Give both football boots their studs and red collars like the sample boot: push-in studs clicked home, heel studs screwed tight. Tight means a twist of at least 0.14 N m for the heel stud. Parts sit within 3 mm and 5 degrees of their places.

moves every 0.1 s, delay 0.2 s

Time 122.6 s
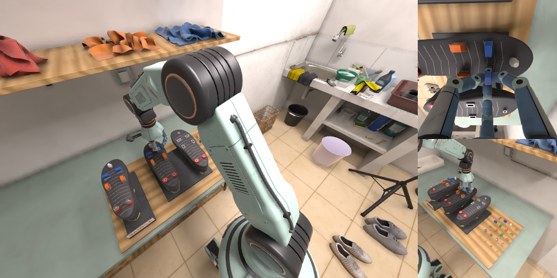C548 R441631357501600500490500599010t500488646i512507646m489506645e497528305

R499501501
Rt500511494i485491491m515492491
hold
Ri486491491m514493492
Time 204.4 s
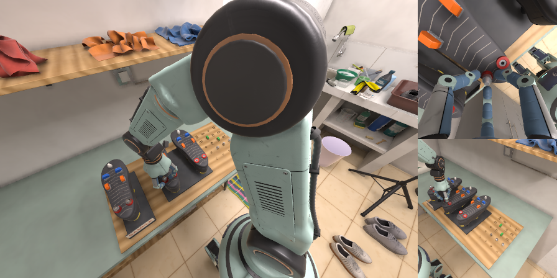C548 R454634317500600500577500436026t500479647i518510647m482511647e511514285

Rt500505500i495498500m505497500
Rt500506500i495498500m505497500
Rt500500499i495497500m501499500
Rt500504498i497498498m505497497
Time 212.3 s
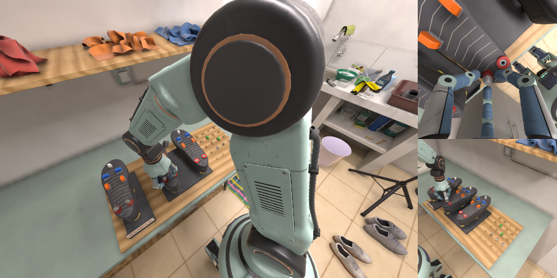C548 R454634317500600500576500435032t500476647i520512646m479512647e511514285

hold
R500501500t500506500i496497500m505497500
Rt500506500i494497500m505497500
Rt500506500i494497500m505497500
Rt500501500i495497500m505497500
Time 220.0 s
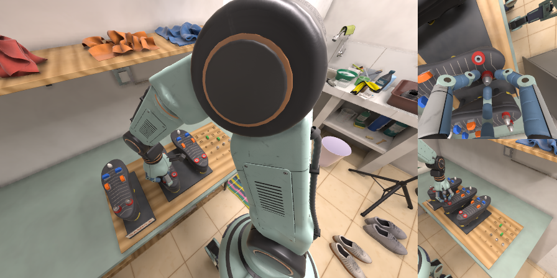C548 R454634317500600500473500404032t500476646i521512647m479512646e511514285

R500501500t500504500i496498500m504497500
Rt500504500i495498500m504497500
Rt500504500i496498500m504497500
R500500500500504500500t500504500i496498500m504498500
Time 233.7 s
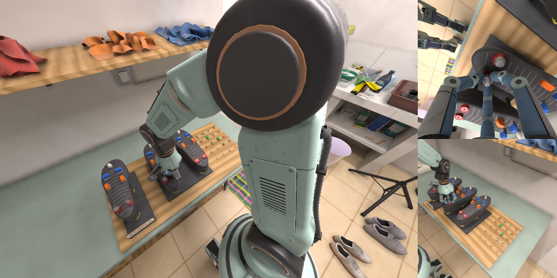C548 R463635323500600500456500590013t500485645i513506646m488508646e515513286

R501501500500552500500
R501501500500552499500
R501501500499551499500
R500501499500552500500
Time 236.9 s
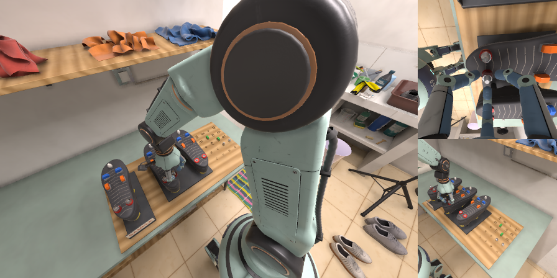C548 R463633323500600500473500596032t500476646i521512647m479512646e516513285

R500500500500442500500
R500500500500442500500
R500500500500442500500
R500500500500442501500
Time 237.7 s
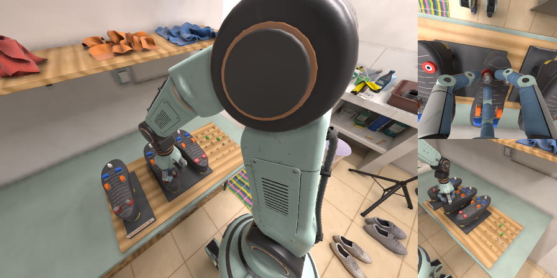C548 R463633323500600499412500453032t500476646i521512647m479512646e516513285

R500500500500442500500
R500500500500443500500
R500500500500442501500
R500500500500442501500
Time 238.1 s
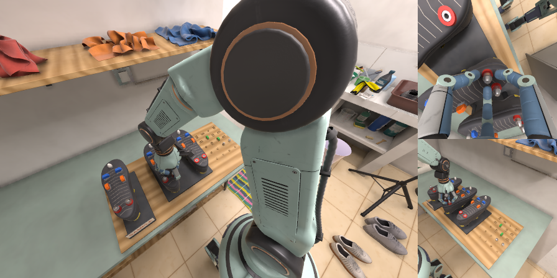C548 R463633323500600500481500402032t500476646i521512647m479512646e516513285

R501500500501442500500
R500500500501457500500
R500500500500481500500
hold
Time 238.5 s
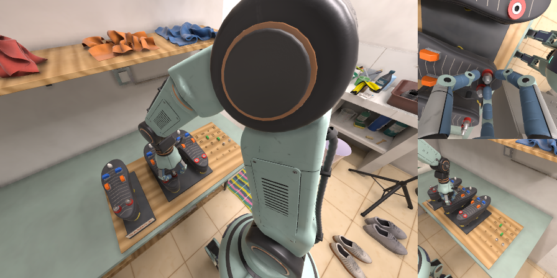C548 R463633323500600500561500421032t500476646i521512647m479512646e516513285

hold
R500502500t500505500i496498500m503498500
R500503500
R500503500t500505500i496498500
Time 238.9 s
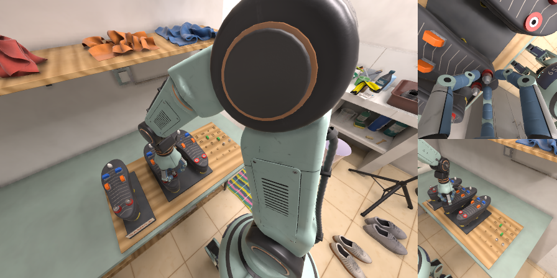C548 R463633323500600500568500427032t500476646i521512647m479512646e516513285

Rt500505500i496497500m503498500
Rt500505500i496497500m503498500
R500500500500504500500t500505500i496497500m503498500
R500500500500523500500t500499500i495498500m503498501
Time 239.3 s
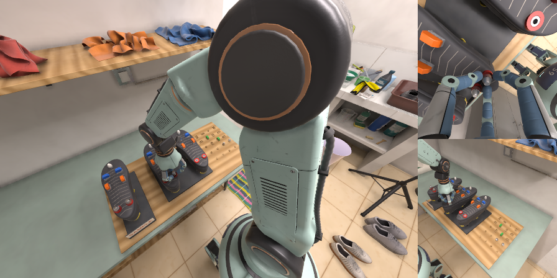C548 R463634323500600500568500427021t500483647i516509647m483510646e515513286

R500500500500543500500t500499500i495498500m503498501
R500500500500552500500i500500499m504498500
R500500500500554500500t500507498i494497497m505497497
R500501500500556500500t500512495i487494492m511493492
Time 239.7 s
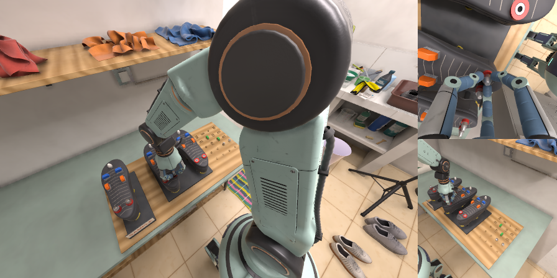C548 R463634323500600500530500405017t500483647i513507648m485509648e515513286

R500501500500555500500t500515493i482491489m516490489
R500500500499555500500i483491490
R500500500499555500500t500512494m514490491
R500500500500555499500
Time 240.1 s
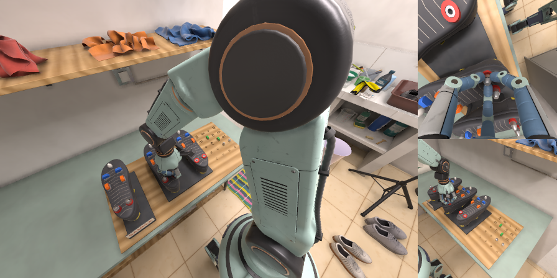C548 R463634323500600500449500414013t500486646i512506646m487509646e516513285

R500500500500554499500
R500500501500555500500
R500500501500555500500
R500500501500555500500
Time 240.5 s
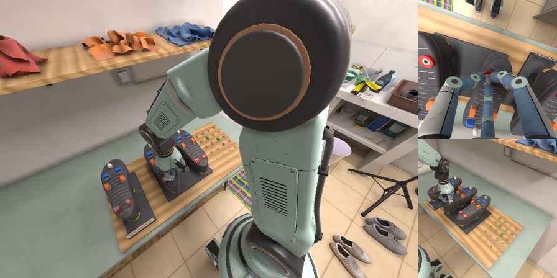C548 R463634323500600500402500480013t500486646i513506646m488509646e515513286

R500500501500555500500
R500500501500555500500
R501500501500555500500i482493490m513490492
R501500501500555500500
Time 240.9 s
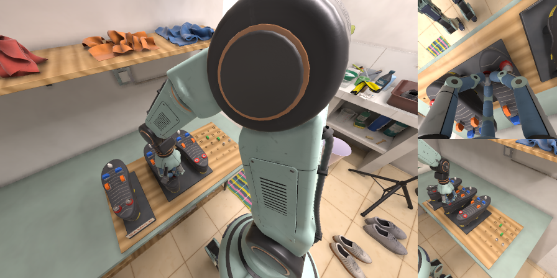C548 R463634323500600500420500560013t500486646i513506646m488509646e515513286

R501500501500555500500
R501500501500554500500
R501500501500554500500
R501500501500555500500
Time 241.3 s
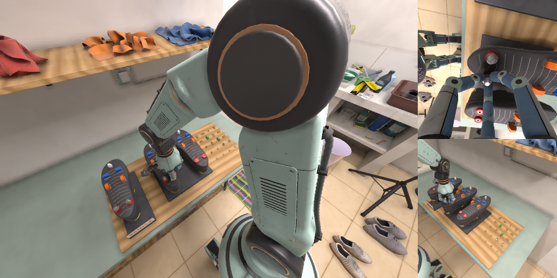C548 R463634323500600500491500600013t500486646i513506646m488509646e515513286

R501500500500555500500
R501500500500555500500
R501500500500554500500
R501500500500554499500
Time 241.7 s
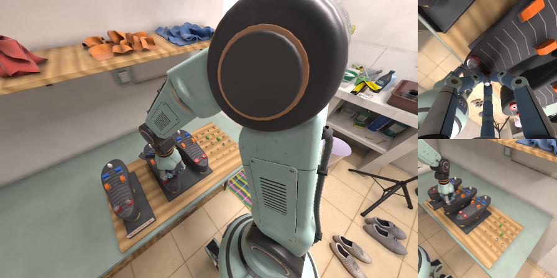C548 R463634323500600500568500573013t500486646i513506646m488509646e515513286

R501500500499555499500
R501500500499555500500t500513493i482493490m513491493
R501500500500552500500
R501500499500532500500
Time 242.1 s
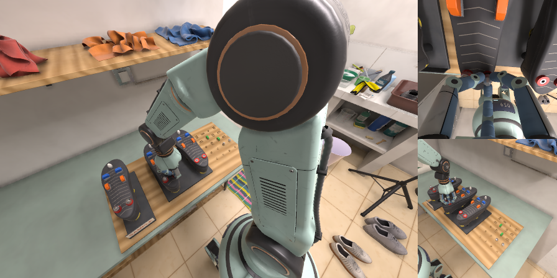C548 R463634323500600499600500499013t500486646i512506646m487509646e515513286

R501500499500511500500
hold
hold
R501499499t500510495i487494493m510493494
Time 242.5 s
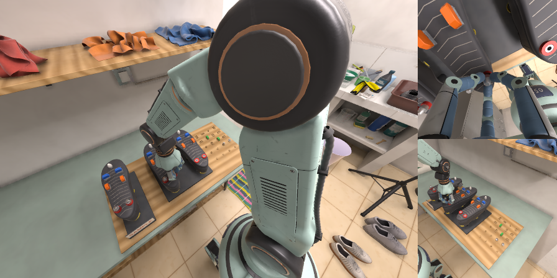C548 R463634323499600500592500460013t500486646i512507646m487509646e516513286

R501498499500498499500t500503498i495498498m504498498
R501496499500495499500t500499500i501501500m499501500
R501495499500488500500t500497500i503502500m497502500
R501497499500469500500t500496500i505503500m495503500
R500499500500450500500t500492500i508504500m494503500
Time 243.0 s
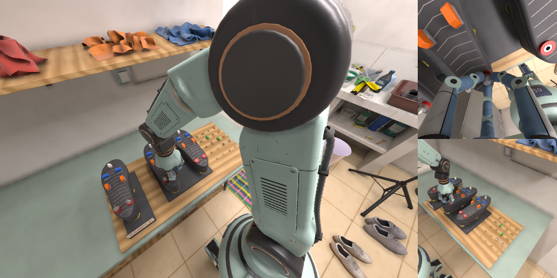C548 R463633323500600500594500465014t500484646i512507646m487509646e516512285

R499500500500443500500i506504500m495502500
R500500500500443500500
R501500500500442500500
R500500500500441500500
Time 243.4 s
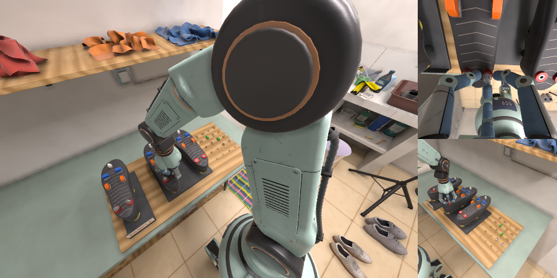C548 R463632323500600500593500537029t500477646i519511646m481512646e516512285

R500500500500442500500
R500500500499442500500
R500500500499443500500
R500500500500442500500
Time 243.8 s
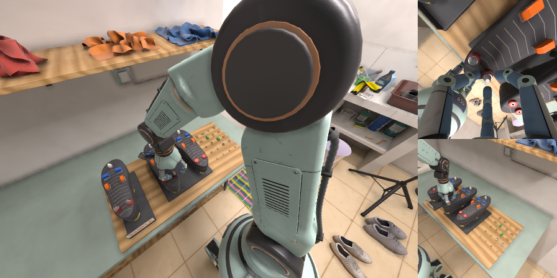C548 R463632323501600500529500596031t500476646i520512646m480512646e516512285

R500500500500442500500
R500500500500442500500
R500500500500442500500
R500500500499443500500
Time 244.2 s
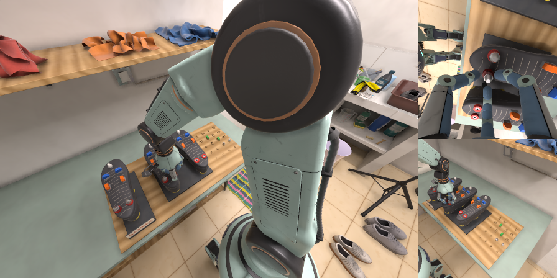C548 R463632323501600500444500583031t500476646i520512646m480512646e516512285

R500500500499443500500
R500500500500442500500
R500500500500442500500
R500500500500442500500
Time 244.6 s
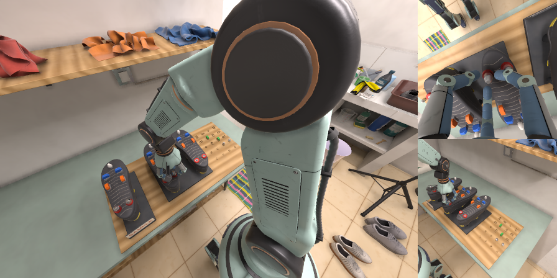C548 R463632323501600500400501509031t500476646i520512646m480512646e516512285

R500500500500442500500
R500500500500442500500
R500500500500442500500
R500500500500441500500
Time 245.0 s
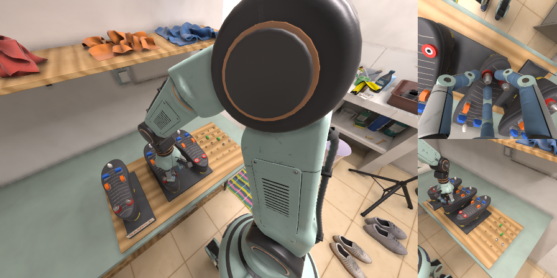C548 R463632323501600500430501428031t500476646i520512646m480512646e516512285

R500500500500442500500
R500500500500442500500
R500500500500441500500
R500500500499446500500
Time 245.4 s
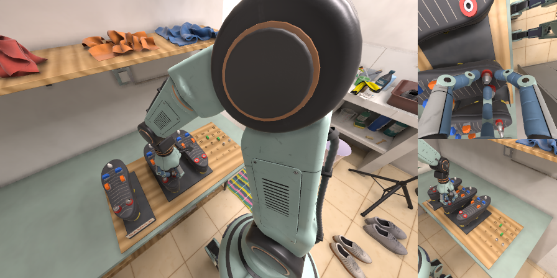C548 R463632323501600500512500401031t500476646i520512646m480512646e516512285

R500500500499467500500
R500500500500488500500
hold
hold
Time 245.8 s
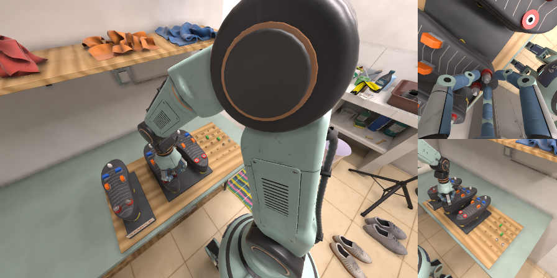C548 R463632323501600500569499427031t500476646i520512646m480512646e516513285

R500502500t500504500i497498500m503498500
R499504500
R499504501t500504500m503498500
R500503501t500504500i497498500m504498500
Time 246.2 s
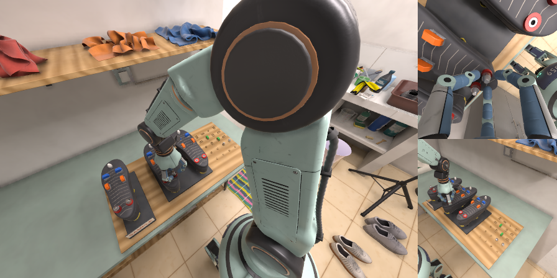C548 R463633323501600500569499428028t500478646i519511646m481511646e515513285

Rt500504500i497498500m503498500
R500500500500504500500t500504500i497498500m504498500
R500500500500522500500t500504500i496498500m504498500
R500500500500541500500t500499500m501499500
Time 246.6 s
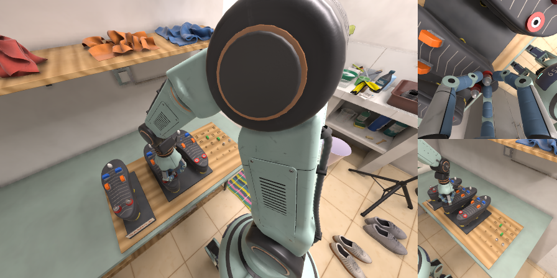C548 R463634323501600500568499427019t500483646i516509646m485509646e515513286

R500500500501550500500t500499500i496498500m499500500
R500500500501550500500t500502499i499500500m502498499
R500500500500551500500t500508497i494496496m508494496
R500501500500552500500t500512495i488493493m514491493
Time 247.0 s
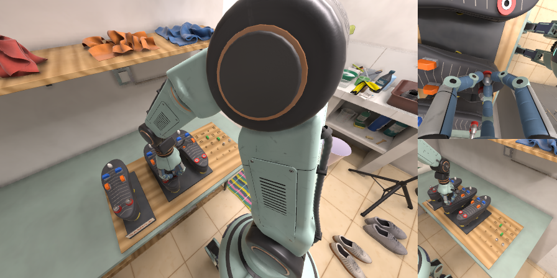C548 R463634323501600500514500401017t500483647i513508647m485510647e515513286

R500501500500551500500t500514494i484491490m517489490
R500500500500551500500i485492491
R500500500500552500500t500512494m515488490
R500500500500552500500i485493491
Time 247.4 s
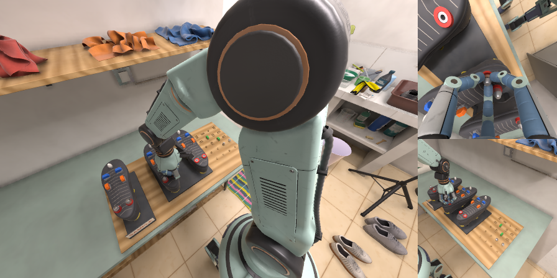C548 R463634323501600500441500419013t500486646i512506646m488510646e515513286

R500500501500551500500
R500500501500551500500
R500500501500550500500
R500500501500551500500i484494491
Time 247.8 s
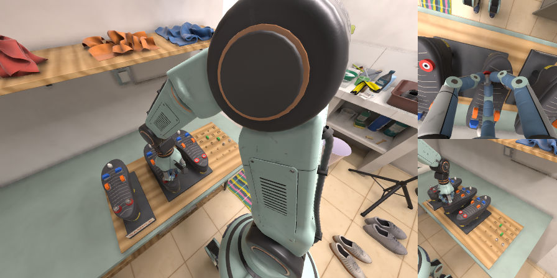C548 R463634323501600500401501485013t500486646i513506646m488510646e515513286

R500500501500551500500
R500500501500552500500
R501500501500552500500
R501500501500552500500
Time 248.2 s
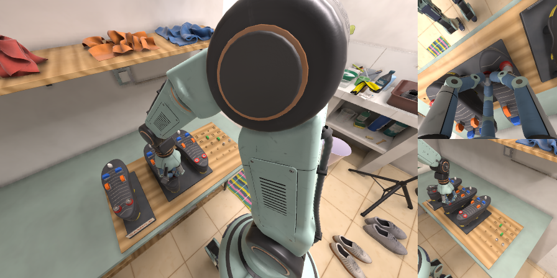C548 R463634323500600500419500559013t500486646i513506646m488510646e515513286

R501500501500551499500
R501500501500551499500i483495491m514487491
R501500501501551500500
R502500501501551500500
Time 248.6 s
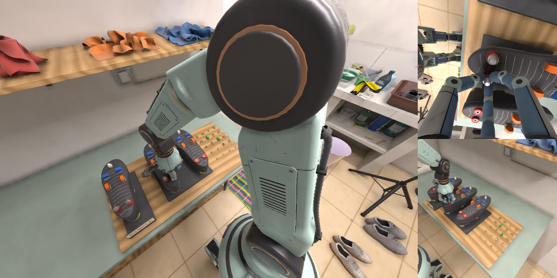C548 R463634323501600500485501599013t500486646i513506646m488510646e515513286

R502500500500551500500
R502500500500550500500
R502500500500551500500
R502501500500551499500
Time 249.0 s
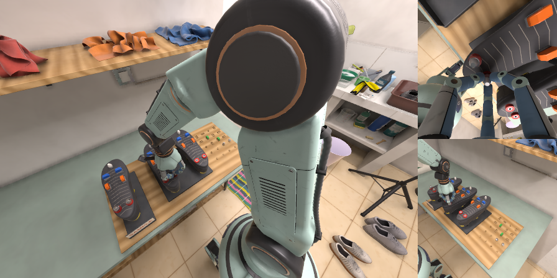C548 R463634323500600500559500581013t500486646i512507646m488509646e515513286

R501501500500551499500
R501500499500550500500t500513493i484496492
R501500499501550500500
R501501499501547499500
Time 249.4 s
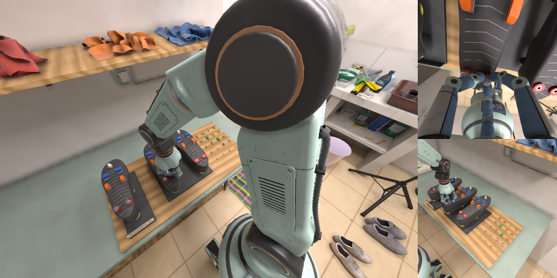C548 R463634323501600500599500516013t500486646i512507646m487508646e515513286

R501500499500529499500
R501500499500510500500
R501500499500502500500
Ri486494493m516490490
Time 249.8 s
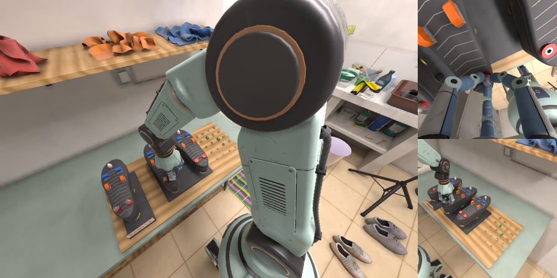C548 R463634323501600500592499462013t500486646i511508646m487508646e515513286

Rt500510496i489495495m513492493
R501499499t500503499i496498499m504497498
R501497499500498500500t500499500i501501500m499500500
R500496499500495500500t500497500i502502500m497502500
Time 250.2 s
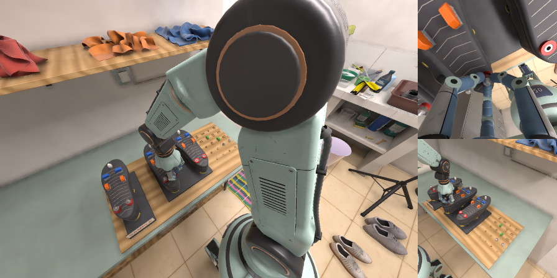C548 R463634323501600500592499461014t500485647i512507646m486508647e515513286

R500495499500488500500t500496499i504503499m496503499
R501497499499470500500t500492500i507504500m494504500
R500499500499451500500t500494500i507503500
R500500500500443500500i505502501
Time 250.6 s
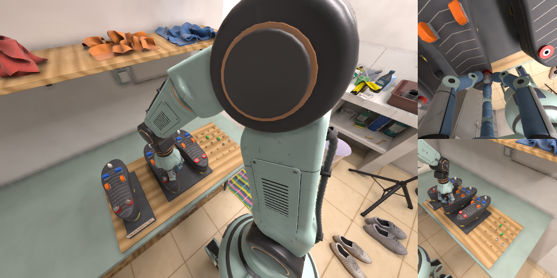C548 R463633323501600500599499484023t500480646i515510646m482510646e516513285

R500500500500441500500
R500500500499443500500
R500500500499442500500i501500500
R500500500500442501500
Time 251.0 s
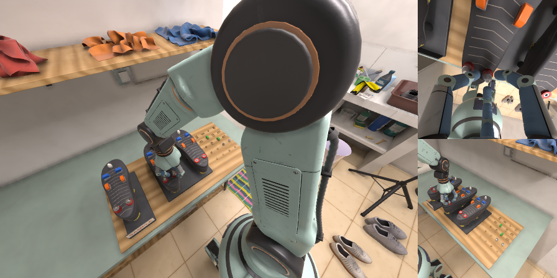C548 R463632323501600500575499566031t500476646i520512646m479512647e516513285

R500500500500442501500
R500500500500441500500
R500500500500442500500
R500500500499442500500
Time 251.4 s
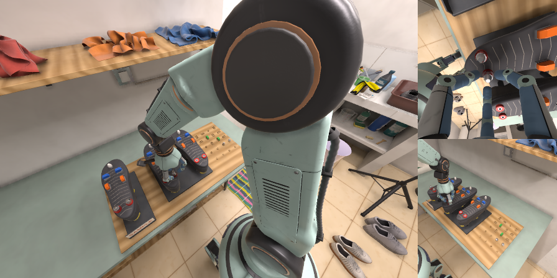C548 R463632323500600500496500600032t500476646i521512646m479512647e516512285

R500500500499442500500
R500500500500443500500
R500500500500442500500
R500500500500443500500
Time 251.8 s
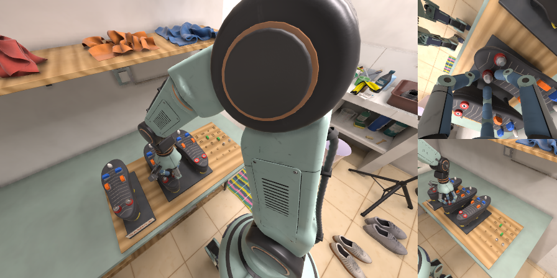C548 R463632323501600500420501559032t500476646i521512646m479512647e516513285

R500500501500442501500
R500500500500442501500
R500500500500442500500
R500500500500441500500
